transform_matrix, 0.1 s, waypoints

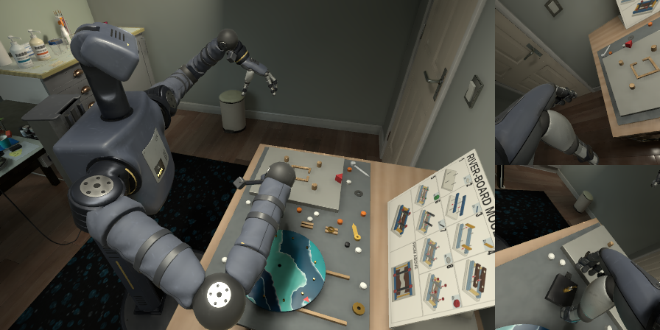R 446 -16 82, 0 0 -100, -13 99 0, 73, tips 15 3 125, 21 91 126, 4 91 125, -12 92 122, -27 90 109. L 420 391 256, 0 0 -100, -100 0 0, 96, tips 15 12 123, 21 -106 124, 4 -106 125, -13 -107 122, -28 -104 102. Base. Camera 435 -627 742, -6 77 -64, 100 3 -5
right matrix: -0.992 -0.127 -0.003 0.446 -0.127 0.992 -0.003 -0.016 0.003 -0.003 -1.000 0.082; gripper: 0.073; thumb: 0.015 0.003 0.125; index: 0.021 0.091 0.126; middle: 0.004 0.091 0.125; ring: -0.012 0.092 0.122; little: -0.027 0.090 0.109
left matrix: 0.001 -1.000 -0.001 0.420 -1.000 -0.001 0.000 0.391 0.000 0.001 -1.000 0.256; gripper: 0.096; thumb: 0.015 0.012 0.123; index: 0.021 -0.106 0.124; middle: 0.004 -0.106 0.125; ring: -0.013 -0.107 0.122; little: -0.028 -0.104 0.102
base: 0.000 0.000 0.000

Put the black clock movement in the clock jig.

right matrix: -0.993 -0.120 -0.002 0.446 -0.120 0.993 -0.002 -0.016 0.003 -0.002 -1.000 0.047; thumb: 0.015 0.004 0.125; index: 0.021 0.089 0.126; middle: 0.004 0.089 0.125; ring: -0.012 0.090 0.122; little: -0.028 0.090 0.108
left matrix: 0.000 -1.000 0.000 0.420 -1.000 0.000 0.000 0.391 0.000 0.000 -1.000 0.256
base: 0.000 0.000 -0.001
